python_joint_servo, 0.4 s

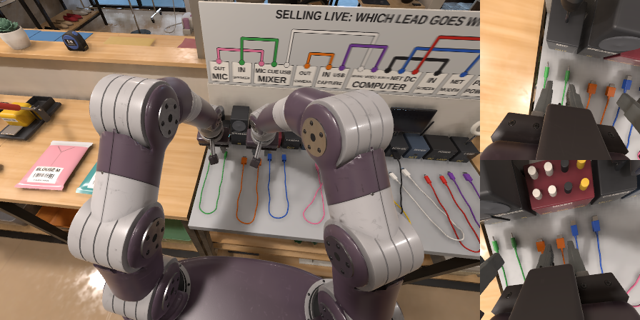R joints -26 27 10 97 -18 29 39, 510 -9 76, 34 0 -94, 1 -100 0, 30. L joints -7 16 20 101 -6 23 13, 509 141 74, 34 0 -94, 0 -100 0, 30. Torso joints 640. Base. Camera 17 9 649, 61 7 -79, 11 -99 0
right.servo_j([-0.448, 0.472, 0.172, 1.700, -0.308, 0.501, 0.688])
right.gripper.move(0.030)
left.servo_j([-0.129, 0.284, 0.356, 1.765, -0.110, 0.393, 0.226])
left.gripper.move(0.030)
torso.move(0.640)
base.move(0.000, 0.000, 0.000)

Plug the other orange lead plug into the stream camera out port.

right.servo_j([-0.446, 0.533, 0.236, 1.696, -0.381, 0.383, 0.753])
